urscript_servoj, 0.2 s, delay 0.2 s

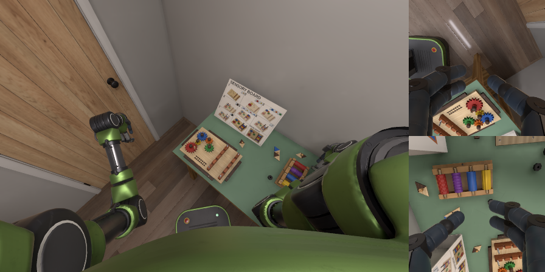R joints 67 -1 117 10 -81 165, 258 -586 289, -4 6 -100, -65 76 7, 32, tips 0 -25 145, 12 24 147, -12 24 147. L joints 12 8 106 9 -75 167, 564 303 294, 0 0 -100, 100 -3 0, 27, tips 0 22 145, 12 -22 146, -12 -21 146. Torso joints 837. Base. Camera 98 -12 1025, 48 -8 -87, -16 -99 0
servoj([1.1639, -0.0255, 2.0453, 0.1795, -1.4181, 2.8725]) # right
rq_move(191) # right
set_thumb([0.000, -0.025, 0.145]) # right
set_index([0.012, 0.024, 0.147]) # right
set_middle([-0.012, 0.024, 0.147]) # right
servoj([0.2027, 0.1421, 1.8483, 0.1548, -1.3044, 2.9205]) # left
rq_move(201) # left
set_thumb([0.000, 0.022, 0.145]) # left
set_index([0.012, -0.022, 0.146]) # left
set_middle([-0.012, -0.021, 0.146]) # left
set_torso([0.837])
set_base([0.000, 0.000, 0.0000])

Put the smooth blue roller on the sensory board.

servoj([1.1649, -0.0772, 1.7741, 0.1997, -1.1004, 2.8078]) # right
servoj([0.2034, 0.0918, 1.6230, 0.1744, -1.0330, 2.8714]) # left
set_index([0.012, -0.021, 0.146]) # left
set_middle([-0.012, -0.021, 0.147]) # left
